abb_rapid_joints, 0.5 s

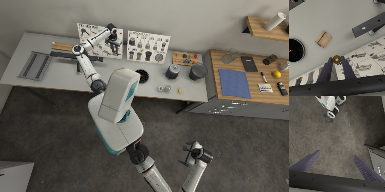R joints 120 90 -100 118 -81 107 -86, 328 -428 255, 0 0 -100, 90 43 0, 128. L joints 101 92 -95 83 89 -96 26, 349 618 189, 0 0 -100, -58 82 0, 32. Torso joints 390. Base. Camera 19 -157 1218, 29 23 -93, 83 -55 12
T_ROB_R: MoveAbsJ [119.6,89.7,-100.2,117.5,-80.6,107.1,-86.1], vmax, fine, tool0;
T_ROB_R: g_MoveTo 128.0;
T_ROB_L: MoveAbsJ [101.4,92.3,-94.9,83.4,88.9,-96.3,26.2], vmax, fine, tool0;
T_ROB_L: g_MoveTo 32.0;
Set_torso [390.3];
Set_base [0.0,0.0,0.0];

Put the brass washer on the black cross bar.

T_ROB_R: MoveAbsJ [119.4,89.6,-100.3,117.2,-80.7,106.8,-86.4], vmax, fine, tool0;
T_ROB_L: MoveAbsJ [101.3,91.9,-94.9,83.3,88.8,-96.4,26.5], vmax, fine, tool0;
T_ROB_L: g_MoveTo 26.2;
Set_base [-100.3,-7.7,8.0];
